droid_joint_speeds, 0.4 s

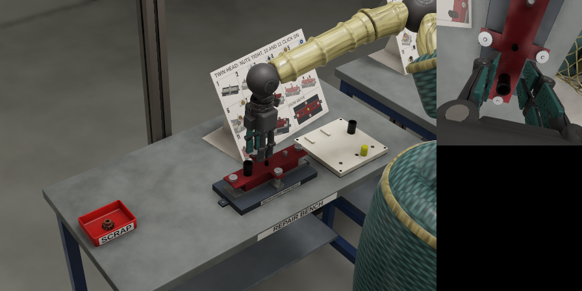R joints 119 36 66 117 -72 -76 -10, 628 -66 138, 0 0 -100, -99 11 -1, 38. Torso joints 611. Base. Camera -318 967 1211, 59 -54 -60, -68 -73 0

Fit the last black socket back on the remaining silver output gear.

[0.07, 0.45, -0.10, 0.15, -0.09, -0.10, -0.27, 0.66, 0.003, 0.000, 0.000, 0.000]
